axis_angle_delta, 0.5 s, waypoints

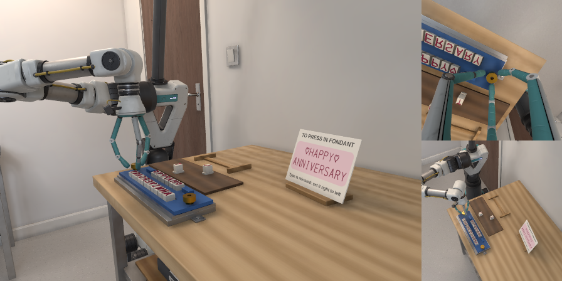R 462 -250 47, 0 0 -100, -100 5 0, 36, tips 0 -24 199, 21 12 199, -21 12 199. Camera 1302 -502 268, -84 52 -19, 53 85 -4

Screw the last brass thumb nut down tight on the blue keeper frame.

position: 0.0 0.0 -0.1; rotation: 0.00 0.00 1.00 67.1; gripper: 3.6; thumb: 0.0 0.0 0.0; index: 0.0 0.0 0.0; middle: 0.1 0.0 0.0
